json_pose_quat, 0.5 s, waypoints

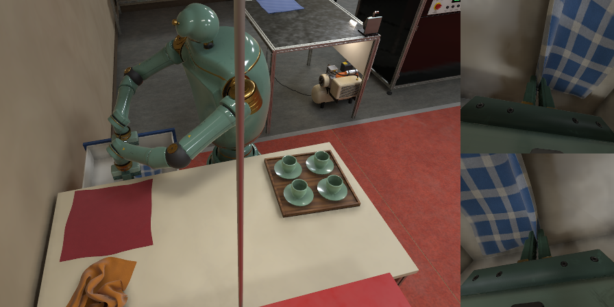R 490 -147 718, 0 -1 -100, 95 -30 0, 6. L 545 40 716, -1 1 -100, -96 28 1, 7. Base. Camera 632 1057 1774, -36 -63 -69, -86 51 -2
{"right": {"position": [0.490, -0.147, 0.718], "rotation": [0.003, 0.808, 0.590, -0.002], "gripper": 0.006}, "left": {"position": [0.545, 0.040, 0.716], "rotation": [0.000, 0.601, -0.799, -0.009], "gripper": 0.007}, "base": [0.000, 0.000, 0.000]}

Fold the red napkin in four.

{"right": {"position": [0.535, -0.160, 0.723], "rotation": [0.002, 0.810, 0.586, -0.001], "gripper": 0.036}, "left": {"position": [0.590, 0.025, 0.722], "rotation": [0.004, 0.601, -0.799, -0.003], "gripper": 0.036}}
